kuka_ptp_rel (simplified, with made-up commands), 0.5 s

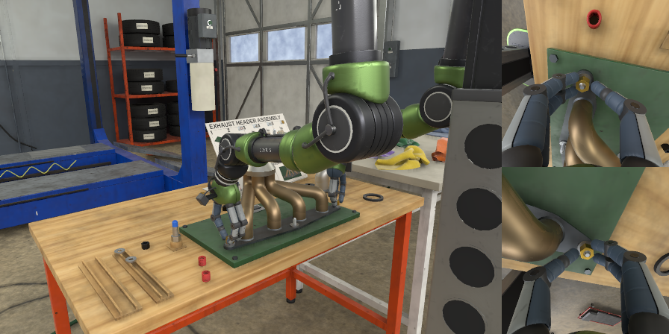R joints 5 -4 86 30 -100 60, 402 -208 49, 3 -8 -100, 42 -90 9, 18, tips 0 -18 145, 12 17 147, -12 18 146. L joints -4 -14 95 -7 -47 -168, 406 205 49, -10 0 -99, 99 8 -10, 17, tips 0 17 145, 12 -18 147, -12 -18 146. Torso joints 740. Base. Camera -311 693 453, 76 -60 -25, -62 -78 -1

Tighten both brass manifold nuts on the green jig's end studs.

R: PTP_REL {A1 -5.84, A2 -0.27, A3 2.25, A4 -20.98, A5 -11.70, A6 -41.85}
R: GRIP(20.0)
R: SET_thumb({thumb_x 0.0, thumb_y 0.1, thumb_z 0.1})
R: SET_index({index_x 0.0, index_y 2.2, index_z 0.3})
R: SET_middle({middle_x 0.0, middle_y -0.3, middle_z 0.1})
L: PTP_REL {A1 -4.81, A2 3.35, A3 -1.62, A4 -23.31, A5 -22.01, A6 57.06}
L: GRIP(19.6)
L: SET_thumb({thumb_x 0.0, thumb_y 2.7, thumb_z 0.0})
L: SET_index({index_x 0.0, index_y -1.2, index_z -0.7})
L: SET_middle({middle_x 0.0, middle_y 1.6, middle_z 0.0})
